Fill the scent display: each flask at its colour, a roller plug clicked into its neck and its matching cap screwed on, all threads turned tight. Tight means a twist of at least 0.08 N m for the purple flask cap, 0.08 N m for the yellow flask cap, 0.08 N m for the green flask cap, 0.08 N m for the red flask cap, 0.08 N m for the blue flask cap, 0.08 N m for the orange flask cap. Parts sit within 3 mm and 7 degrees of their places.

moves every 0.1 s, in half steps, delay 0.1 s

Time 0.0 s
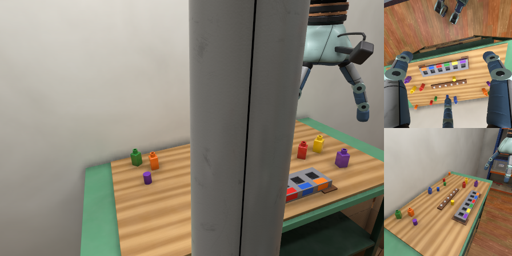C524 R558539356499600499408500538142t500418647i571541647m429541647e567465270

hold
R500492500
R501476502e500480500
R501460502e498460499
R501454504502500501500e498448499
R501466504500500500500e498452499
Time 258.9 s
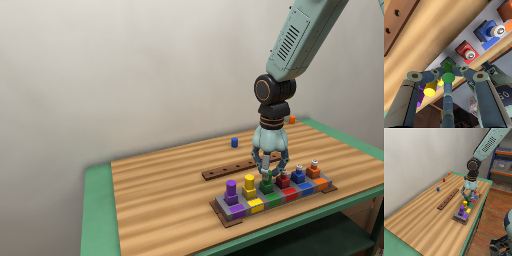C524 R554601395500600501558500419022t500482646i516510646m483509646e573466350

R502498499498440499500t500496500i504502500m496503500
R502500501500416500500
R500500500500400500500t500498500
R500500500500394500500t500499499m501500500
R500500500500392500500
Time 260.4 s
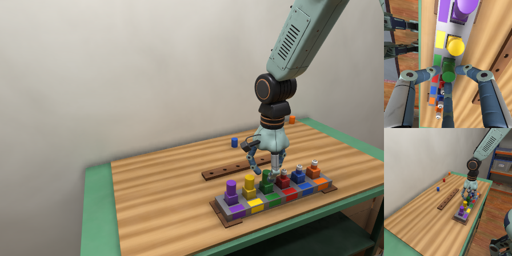C524 R554600394500600500479500598035t500475646i522513646m478513646e574466350

R500500500501392498500
R500500500500392500500
R500500500500394500500
R500500500500392500500
R500500500501392498500
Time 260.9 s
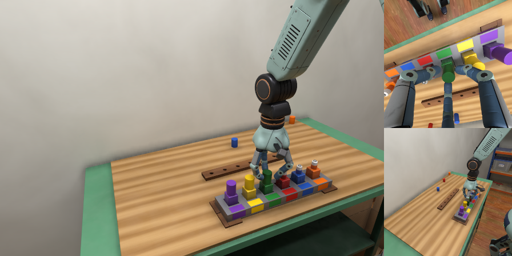C524 R554600394500600500406500534035t500475646i522513646m478513647e574466350

R500500500501392498500
R500500500500394500500
R500500500500400500500
R500500500500438500500
R500500500500476500500
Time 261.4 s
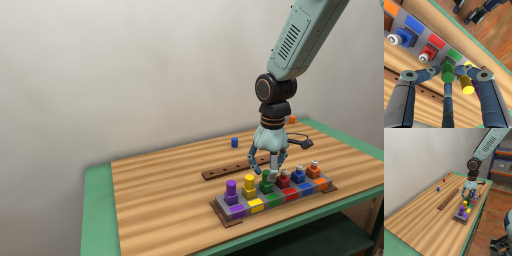C524 R554600394500600500418500443035t500475646i522513646m478513647e574466350

hold
hold
R500500500501506498500t500504500i496498500m505497499
R499500502501510498500m505497499
R499500502500518500500t500504500i496498500m504497500
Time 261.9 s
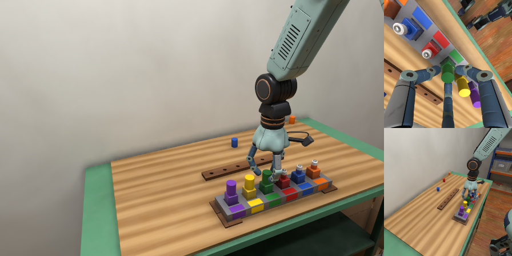C524 R554600394500600500419500441031t500476646i521512646m480512646e574466350

R500500500500528500500t500504500i496498500m504498500
R500500500500550500500t500504500i496498500m503498500
R500502500500572500500t500499500i496498500m499500500
R500502500500594500500t500506497i491495495m509493495
R500502500500608500500t500514493i481489489m519488489
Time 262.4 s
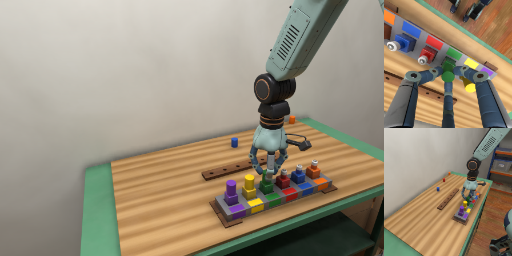C524 R554601395501600500401501483025t500479647i517510647m483511647e573466350

R500502500499614502500t500521489i476486483m527483482
R500500500501614502500m525484483
R501500498502616501500i476488485
R501500498500616500500i476489485m522484484
R500500500499616502500
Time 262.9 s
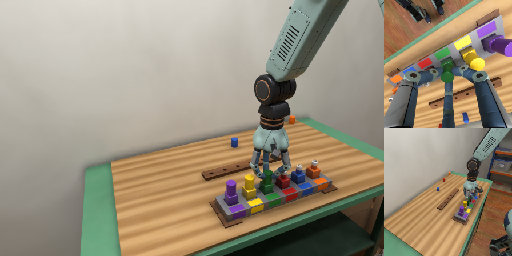C524 R554601394501600500438500578020t500481646i516507645m486510646e573466350

R499502502500616500500
R500500500500616500500
R500500500502616501500
R500500500502614501500
R500500500499614502500
